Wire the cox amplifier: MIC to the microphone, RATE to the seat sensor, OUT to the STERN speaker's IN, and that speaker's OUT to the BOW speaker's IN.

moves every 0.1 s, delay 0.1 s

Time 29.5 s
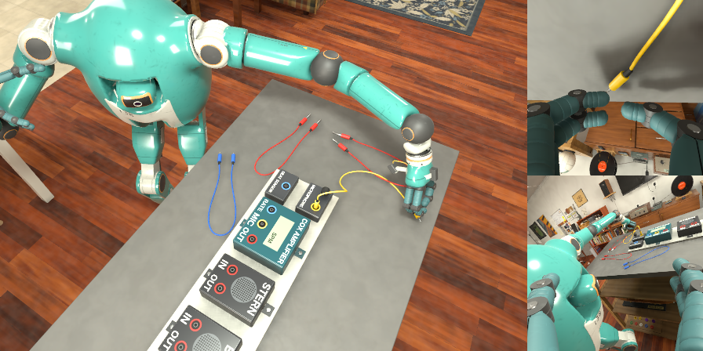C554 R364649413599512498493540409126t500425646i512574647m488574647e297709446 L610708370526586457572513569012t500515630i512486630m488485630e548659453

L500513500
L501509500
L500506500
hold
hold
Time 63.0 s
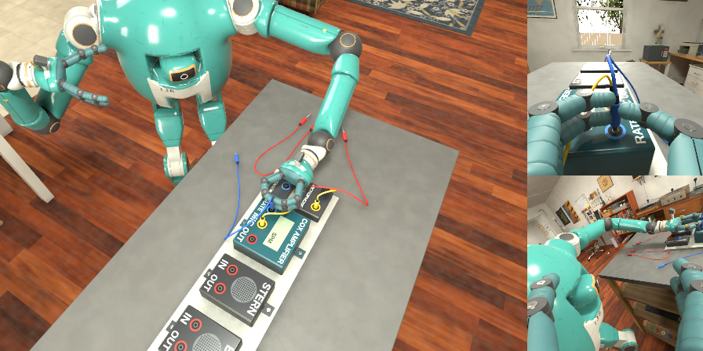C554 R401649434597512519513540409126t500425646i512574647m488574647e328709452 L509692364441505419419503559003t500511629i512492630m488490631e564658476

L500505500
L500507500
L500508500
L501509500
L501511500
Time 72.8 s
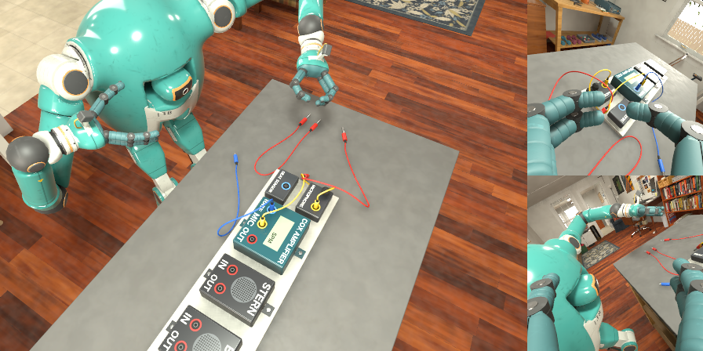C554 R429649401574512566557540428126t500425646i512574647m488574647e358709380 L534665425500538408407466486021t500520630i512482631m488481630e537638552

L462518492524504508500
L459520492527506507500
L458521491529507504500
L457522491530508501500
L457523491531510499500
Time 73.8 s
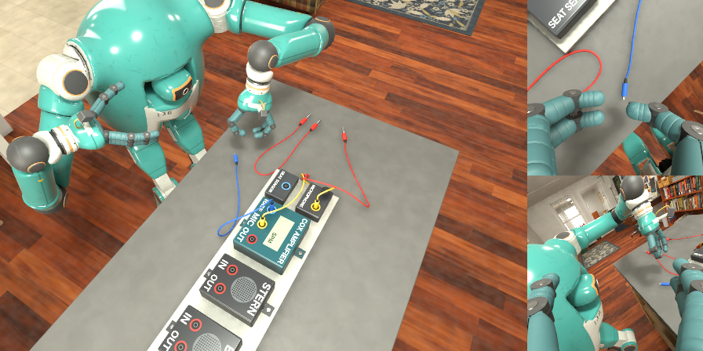C554 R429649401574513566557540428126t500425646i512574647m488574647e358709379 L491691418488599492402487483021t500520630i512482631m488481630e540653475

L482523496516508491500e479484462
L491518498508505495500e487486479
L496513499503502498500e495492492
L499506500e499496499
hold
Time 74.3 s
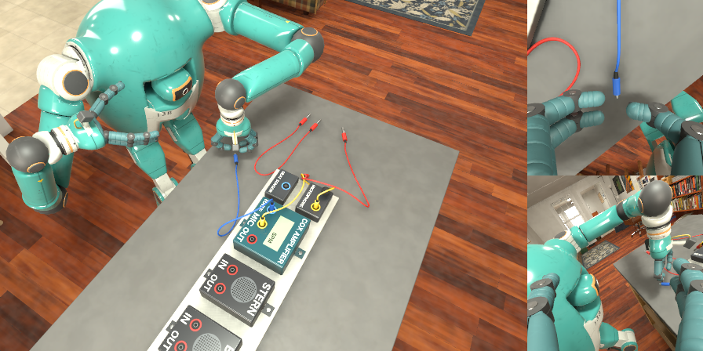C554 R429649401574512566557540428126t500425646i512574647m488574647e358709379 L484701417499599514400500492021t500520630i512482631m488481630e534647464

hold
hold
L500505499500498500500
L500511499500496500500
L500517499500495501500
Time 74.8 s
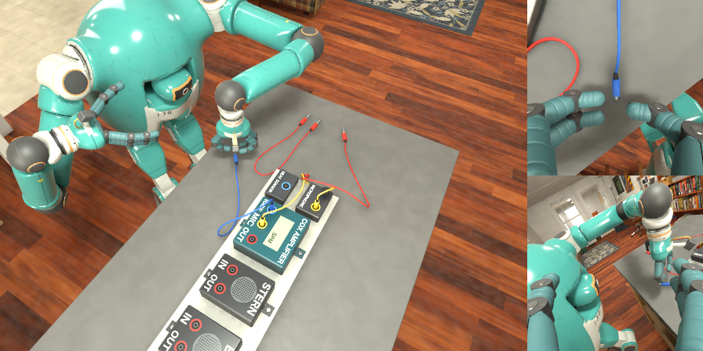C554 R429649401574512566557540428126t500425646i512574647m488574647e358709380 L484703417499599514400500490021t500520630i512482631m488481630e534648464

L500520499500495501500
L499519499500496500500
L499517499500497500500
L500514500
L500511500
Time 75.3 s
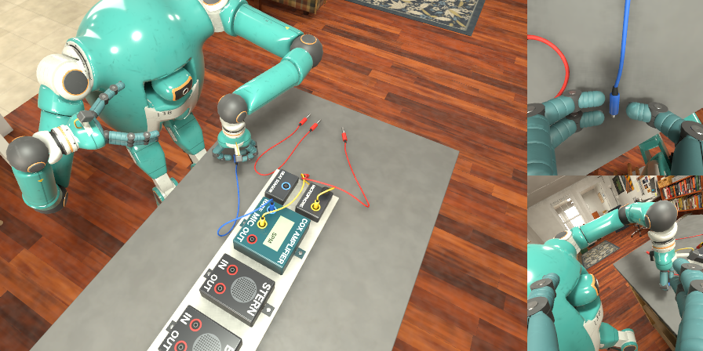C554 R429649401574512566557540428126t500425646i512574647m488574647e358709380 L484713416497599514402499483021t500520630i512482631m488481630e534654465

L500507500
L500505500
hold
hold
Li500499501
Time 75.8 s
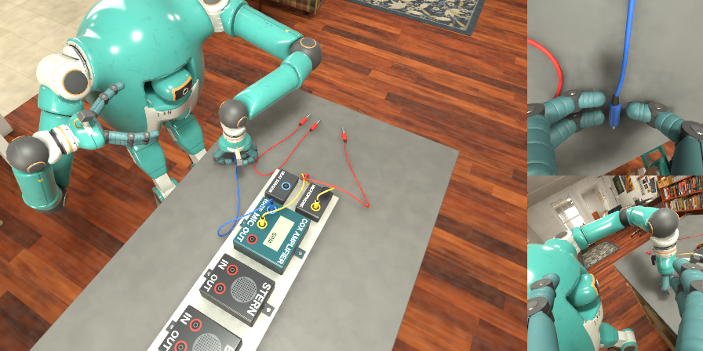C554 R429649401574512566557540428126t500425646i512574647m488574647e358709380 L484715416497599514402499483021t500520630i512482630m488481630e534655465

hold
Lt500496500i500503501m500504500
Lt500495500i500504501m500505500
Li500504501m500505500
Lt500496500i500504501m500505500
Lt500497500i500504501m500505500
Lt500497500i500504501m500505500
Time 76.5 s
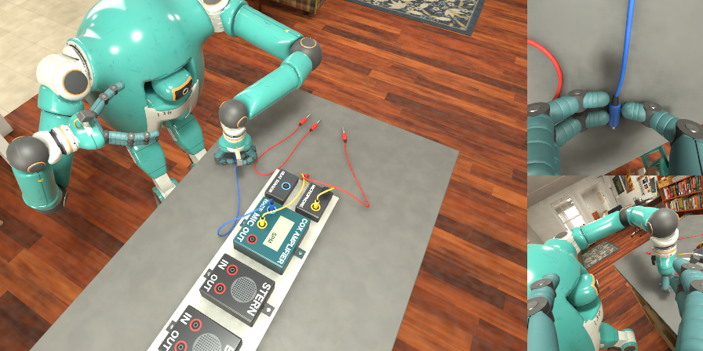C554 R429649401574512566557540428126t500425646i512574647m488574647e358709380 L484716416497599514402499483009t500514630i512487630m488488631e534655465

Lt500499500i500504501m500501500
Lt500501500i500504501m500499500
Lt500499499i500499500m500501499
Lt500497497i500500499m500504498
Lt500495497i500501499m500505498
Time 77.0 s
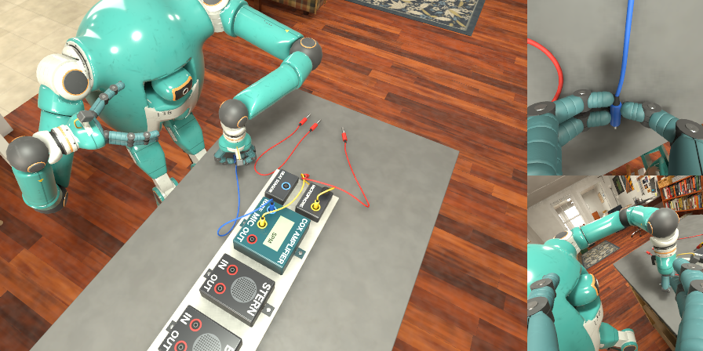C554 R429649401574512566557540428126t500425646i512574647m488574647e358709380 L484716416497599514402499483007t500514630i512490630m488489631e534655465

L500500500i500502499
Li500503499
L500501500t500496498
hold
hold
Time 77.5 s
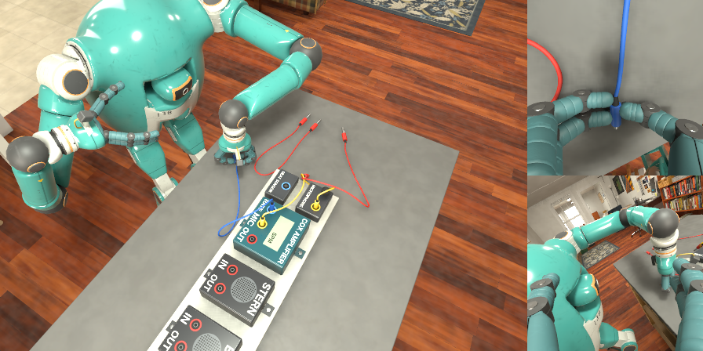C554 R429649401574512566557540428126t500425646i512574647m488574647e358709380 L484716416497599514402499483005t500513629i512490629m488490630e534655465

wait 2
L500492500t500490495i500507497m500509496
L500481500t500483488i500513492m500515491
L500469500t500478482i500518488m500520486
L500460501t500478482i500518488
L500450500t500478482i500518489
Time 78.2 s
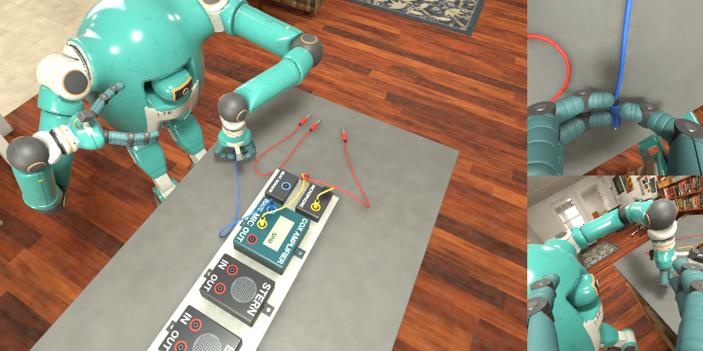C554 R429649401574512566557540428126t500425646i512574647m488574647e358709380 L484706416497599514402499483003t500511629i512492629m488490630e534649465

L500446500m500521487e498461500
L499450500t500480485i500516491m500519489e496459500
L499458500t500483488i500513493m500516491e496466502
L500471500e496474502
L501481500m500516490e497479503
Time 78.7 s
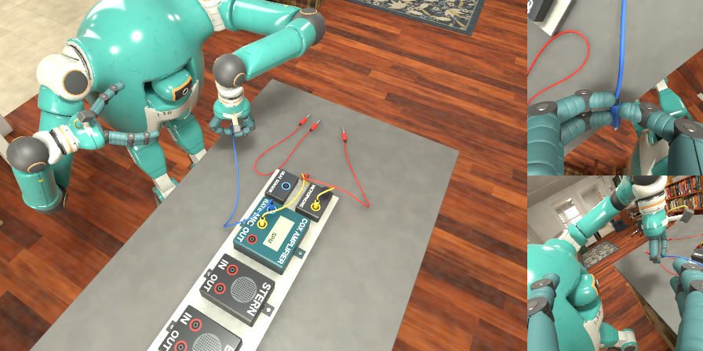C554 R429649401574512566557540429126t500425646i512574647m488574647e358709380 L484680416497599513402499483003t500511629i512492630m488491631e532630465

L500491500e498488502
L500496500
hold
hold
hold
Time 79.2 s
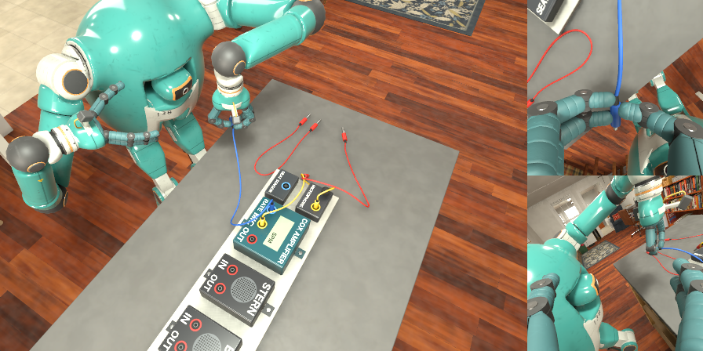C554 R429649401574512566557540429126t500425646i512574647m488574647e358709380 L484676416497599514402499483003t500511629i512492630m488491631e532627466

L501498499499502504500
L503497499497505509500
L506496498494508516500
L508496497491510521500
L511497495487510526500
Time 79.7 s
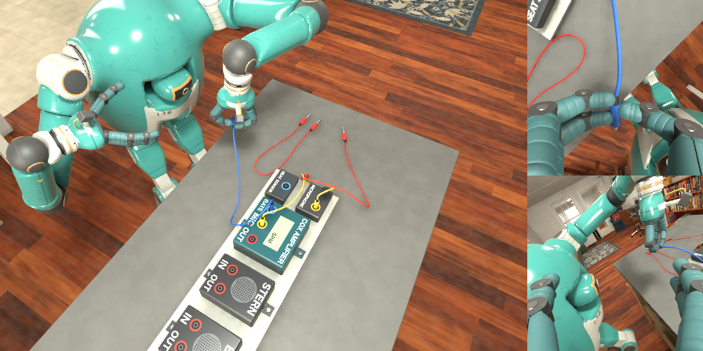C554 R429649401574512566557540428126t500425646i512574647m488574647e358709380 L485675415480598508402481492003t500511629i512492630m488491631e538633473

L513499494484510529500
L515500493481508530500t500480485i500515490m500518488
L516501492479504529500t500479484i500516490m500519488
L517501492477499527500t500478483i500517489m500520487e510539540
L517502492474495525500e506541541
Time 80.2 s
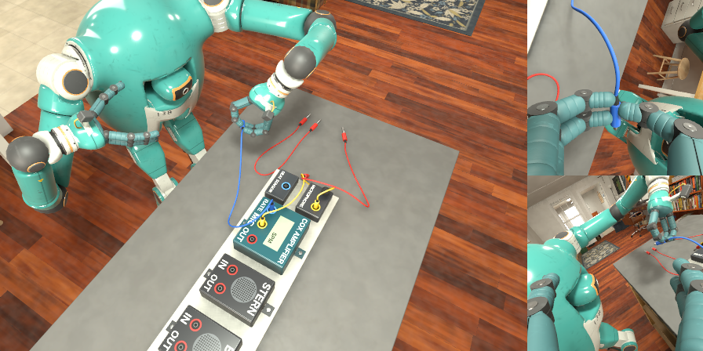C554 R429649401574512566557540428126t500425646i512574647m488574647e358709380 L492674411433573483426436519003t500511629i512492630m488491631e546654493

L517503491473489521500e502541544
L516505491473484517500t500477480i500519487m500522485e498541545
L516505490473479512500e494536545
L516506490476475508500
L514504491480474502500t500478482i500518488m500521486
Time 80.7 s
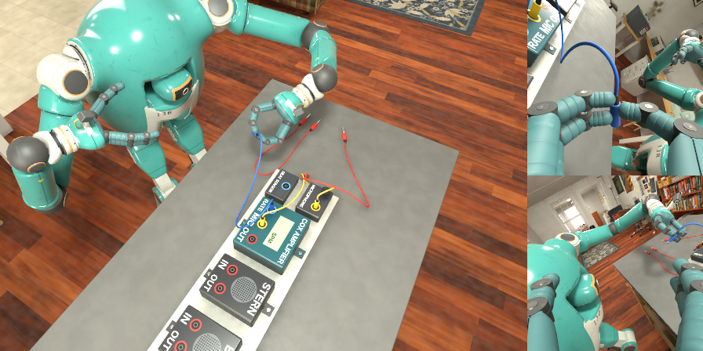C554 R429649401574512566557540428126t500425646i512574647m488574647e358709380 L501675405428530437439430536003t500511629i512492630m488490631e545674517

L513506491484474498500
L510504491487477496500t500480485i500516490m500519488
L506503492491481496500t500481486i500515491m500518489
L499501494494488497500t500482487i500514492m500517490e512451498
L500500497497493498500
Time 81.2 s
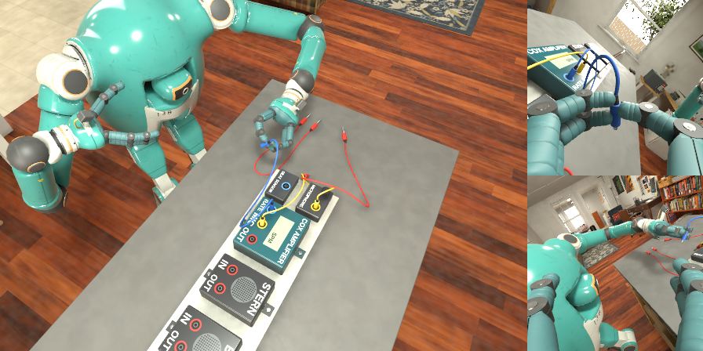C554 R429649401574512566557540428126t500425646i512574647m488574647e358709380 L506677400461512409423441525003t500511630i512492630m488491631e546665525

L507501499498492497500
L508501499498490496500
L507502496498487495500t500481486i500515491m500518489
L507505494498484493500
L507506493498481490500t500480485i500516490m500518488
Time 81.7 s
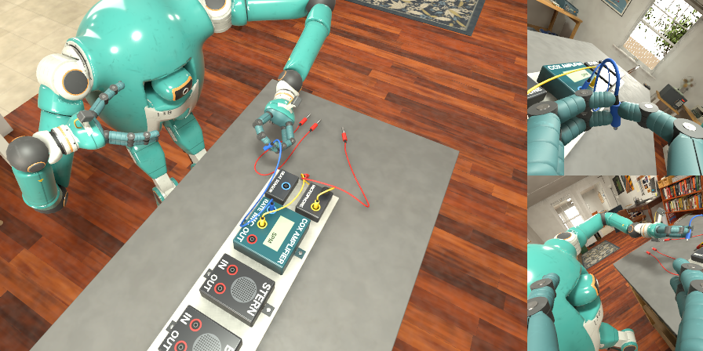C554 R429649401574512566557540428126t500425646i512574647m488574647e358709380 L509677398477510403417447514003t500511630i512492630m488491631e548645520

L508507492499478487500
L509508491501476485500t500478482i500518488m500520486
L509508490503475484500t500477482m500521486
L509509489505474483500t500476480i500519487m500522485e492504444
L510511488507474481500e486508439
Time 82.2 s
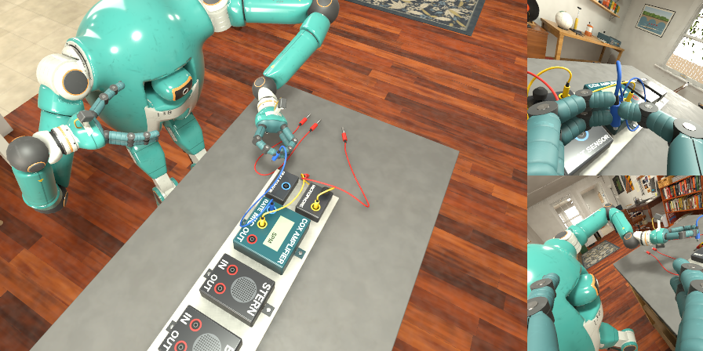C554 R429649401574512566557540428126t500425646i512574647m488574647e358709380 L515681393525510404408472473002t500511630i512492630m488491631e547643494

L509512488507475481500e482510440
L508513489507478483500e480514448
L507512490506484487500
L506512492504491493500t500477482i500518488m500521486
L504509495502496497500t500480485i500516490m500519488
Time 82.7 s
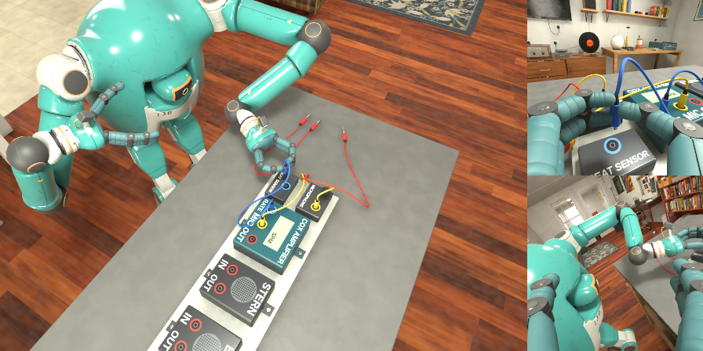C554 R429649401574512566557540428126t500425646i512574647m488574647e358709380 L520688388561508421421504439002t500511630i512492630m488491631e538649471

Lt500482487i500514492m500517490
Li500514491
L500500500
hold
hold
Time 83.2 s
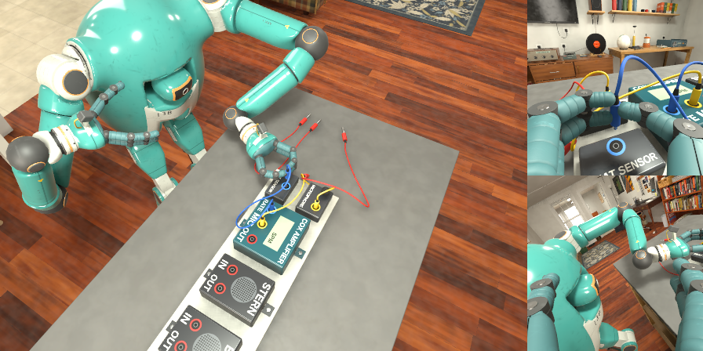C554 R429649401574512566557540428126t500425646i512574647m488574647e358709380 L521690387563508423422506437003t500511630i512492630m488491632e538650471

hold
L500504500500500501500
L499508501500499502500
L499511501
L499512500500500501500
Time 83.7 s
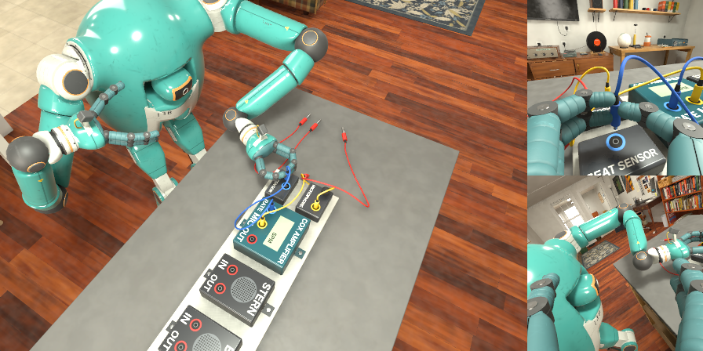C554 R429649401574512566557540428126t500425646i512574647m488574647e358709380 L521693388563509423423505437003t500511630i512492630m488491632e537652470

L500511500
L500508501500500501500
L500505500
hold
L500500500
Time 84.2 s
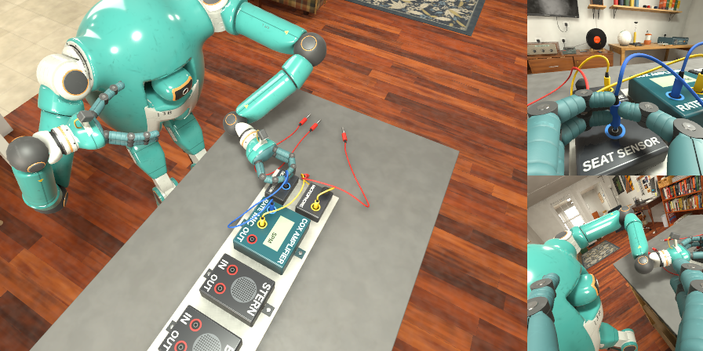C554 R429649401574512566557540428126t500425646i512574647m488574647e358709380 L521697388563510423423504437003t500511630i512492630m488491632e537654470

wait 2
L500500500499500499500
L499500501499500497500
L500502501
L500504499
L500505499
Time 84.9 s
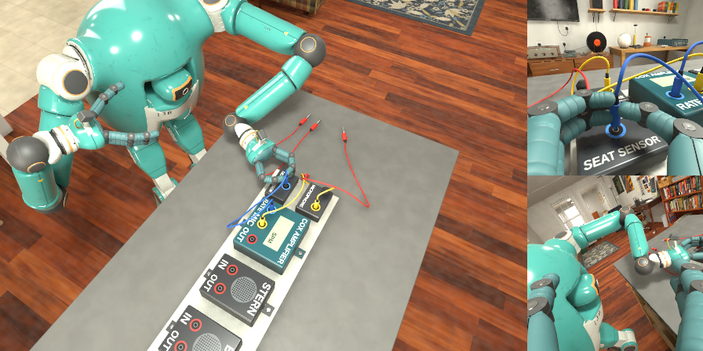C554 R429649401574512566557540428126t500425646i512574647m488574647e358709380 L521697388563508423423506437003t500511630i512492630m488491632e537655470

L500505500
L500505500
L500507500t500481485i500515490m500518488
L500509501t500479483i500517489m500520487
L500511501t500477481i500519487m500522485
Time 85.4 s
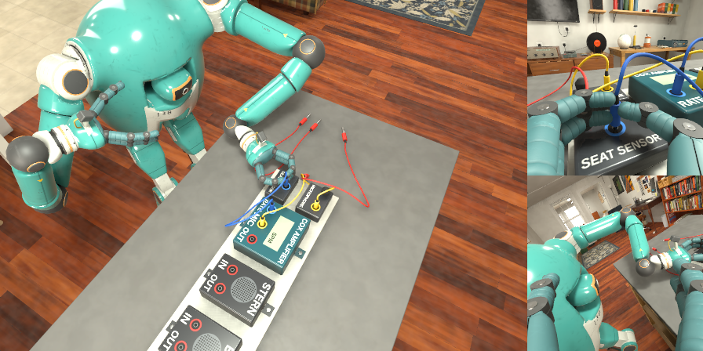C554 R429649401574512566557540428126t500425646i512574647m488574647e358709380 L521698387563507423423505437003t500511630i512492630m488490632e536656469

L500512501t500476479m500522484
L500512502
L500514502t500476480
L500515502
L499513501
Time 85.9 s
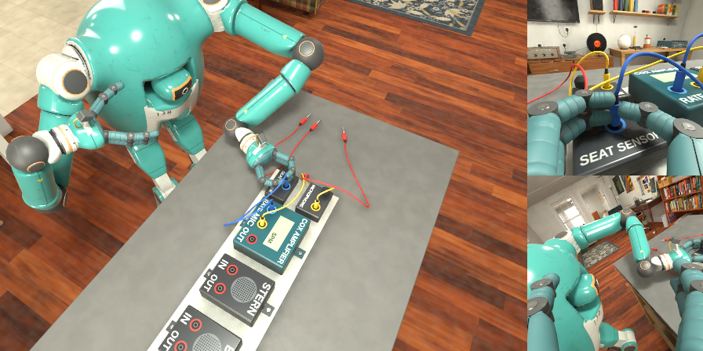C554 R429649401574512566557540428126t500425646i512574647m488574647e358709380 L521700387563506423423505437002t500511630i512492630m488490632e536658469

L499515502
L500518502
L500520502
L499522502
L501501499500500500500
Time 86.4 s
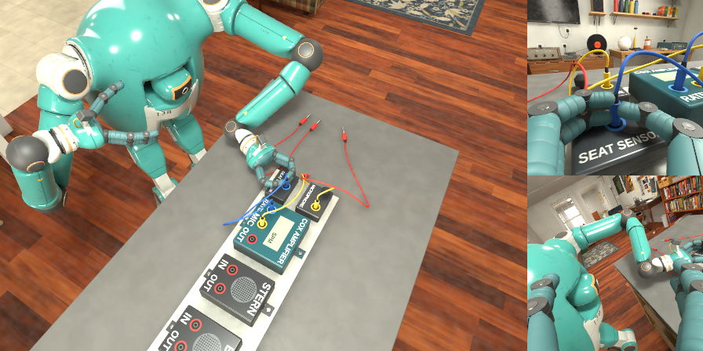C554 R429649401574512566557540428126t500425646i512574647m488574647e358709380 L521700387564505423423504436002t500511630i512492631m488490632e536659469

Li500520486m500523484
hold
hold
hold
hold
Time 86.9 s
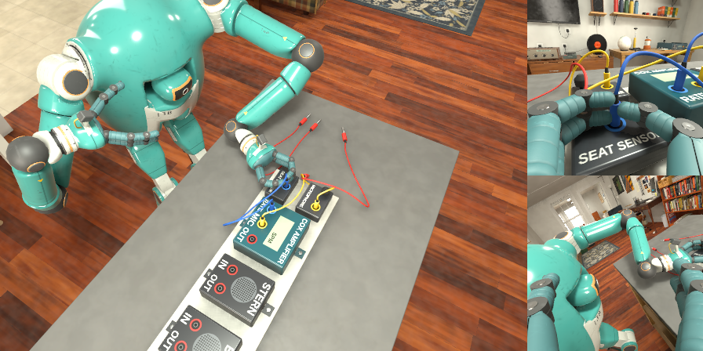C554 R429649401574512566557540428126t500425646i512574647m488574647e358709380 L521700387564505423423504437002t500511630i512492631m488490632e536659469

L501500499
L501498499
hold
L501498499500500500500
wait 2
L500500499t500478482i500518488m500520486
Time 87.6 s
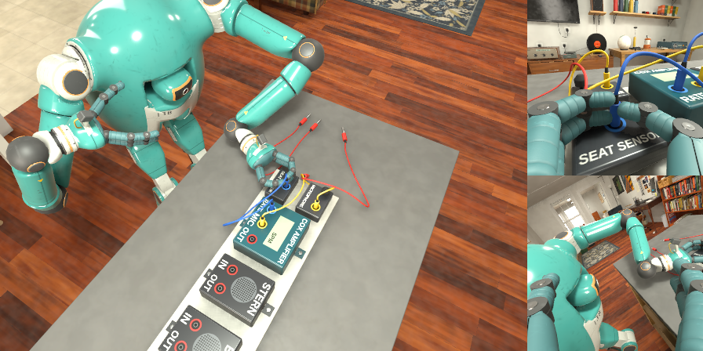C554 R429649401574512566557540428126t500425646i512574647m488574647e358709380 L521700387563505423423504437002t500511630i512492631m488490632e536658469

L500502500t500489491i500507494m500509493
R500501500 Lt500504499i500494499m500496498
Lt500509501i500490500m500491499
L499501501t500510501i500489501m500491500
L497498503t500508500
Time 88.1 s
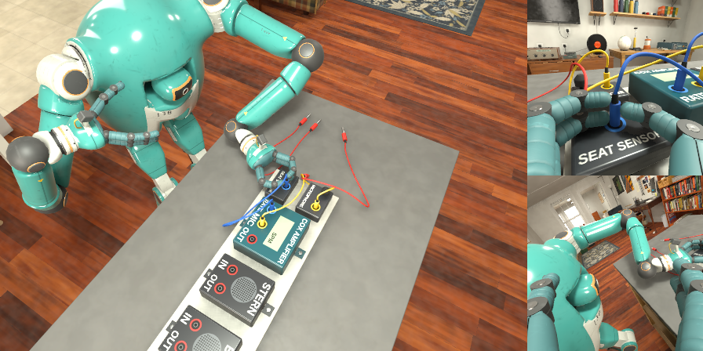C554 R429649401574512566557540428126t500425646i512574647m488574647e358709380 L521700387564505423423504437017t500518630i512484630m488484630e536659469

L494495507t500503499i500497500m500497500
L492491510t500500499m500499500
L489481514500501500500t500499500i500501500m500501500
L487469517499504499500
L489457516498510499500
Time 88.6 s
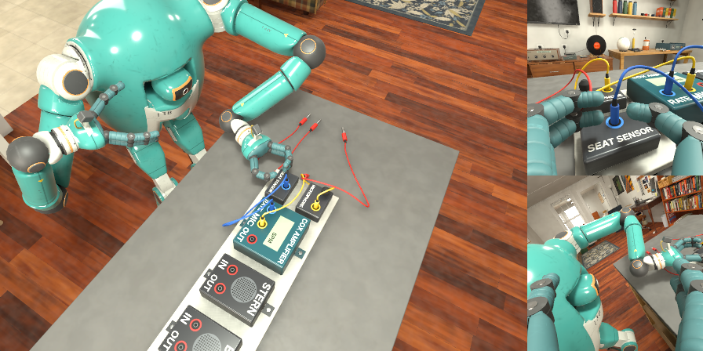C554 R429649401574512566557540428126t500425646i512574647m488574647e358709380 L516692394561505421421504439022t500520629i512481631m488481631e538654471

L493448512497516499500
L497444507497519498500
L499444504496520498500
L500450502497517498500
L501460501498513499500
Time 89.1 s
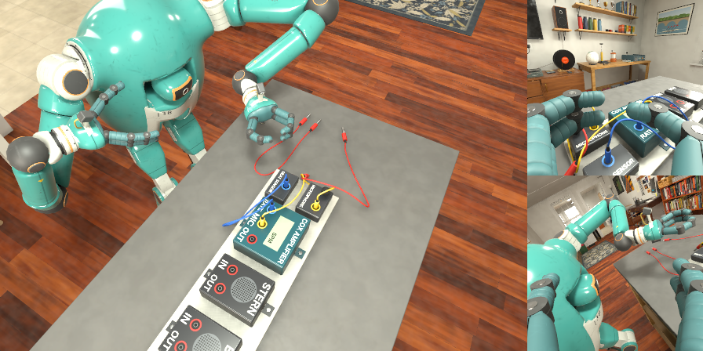C554 R429649401574512566557540429126t500425646i512574647m488574647e358709380 L513665397536499407407504464021t500520630i512482631m488482631e545634490

L501471500499508499500
L501481500499504499500e498487514
L500491500499502500500e498492505
Le499496501
L501500500
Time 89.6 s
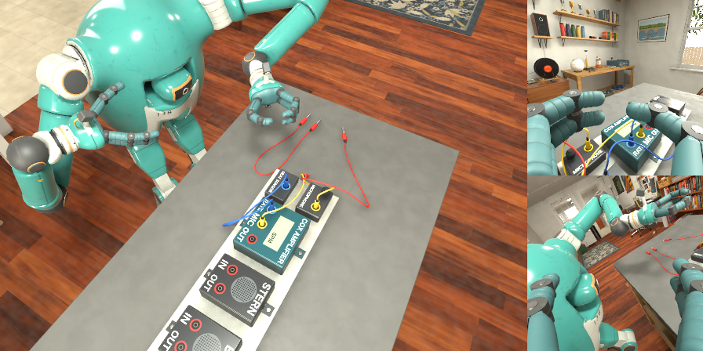C554 R429649401574512566557540428126t500425646i512574647m488574647e358709380 L513653397525496403403504475021t500520630i512482631m488482631e545624503

hold
L501501499t500504500i500496500m500496500
L503502498502499504500
L507505498505497509500t500503500
L511509497508495514500m500498500
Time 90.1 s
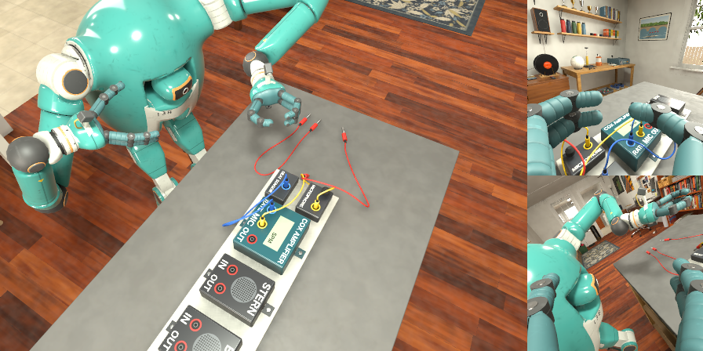C554 R429649401574512566557540428126t500425646i512574647m488574647e358709380 L515654396527501404404499473028t500524630i512478631m488478631e544623503

L514514496511493518500
L516518495513490522500
L517522494514487525500
L518526494514485525500
L518528493513484525500
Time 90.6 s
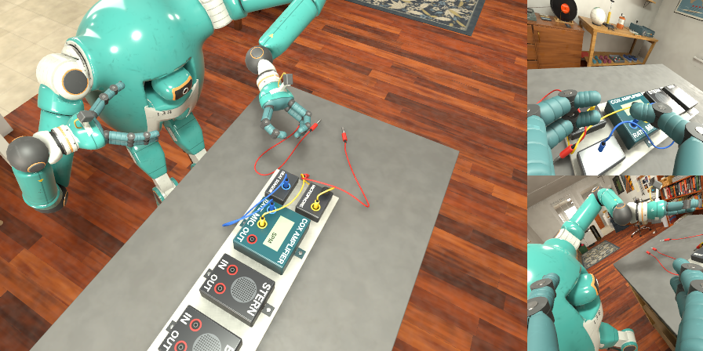C554 R429649401574512566557540428126t500425646i512574647m488574647e358709380 L524666394538537415418470451029t500524630i512478631m488478631e543619500

L518529493513482523500
L517531493513481522500
L514532492511482519500
L512530492509484514500
L509523494506490509500
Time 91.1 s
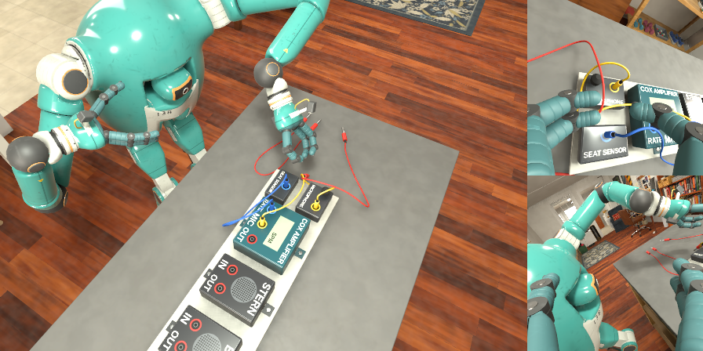C554 R429649401574512566557540428126t500425646i512574647m488574647e358709380 L533683390542567439454459422029t500524630i512478631m488477631e540620488

L505516496503495504500
L502509498501498501500
hold
L501500500500500500500
hold
hold
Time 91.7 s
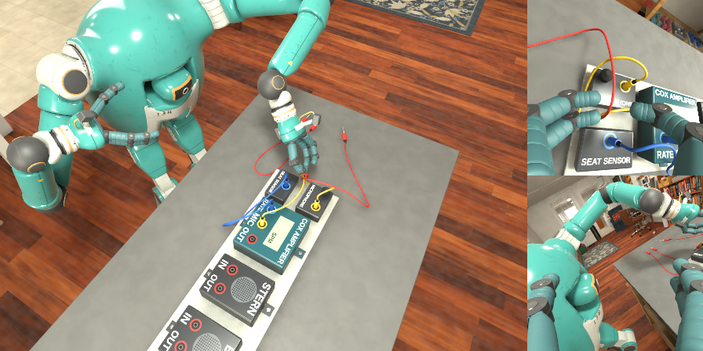C554 R429649401574512566557540428126t500425646i512574647m488574647e358709380 L534688389542571443459459418029t500524630i512478631m488477631e540622485

L502504497
L504508494
L507512491
L508514489
L508514489
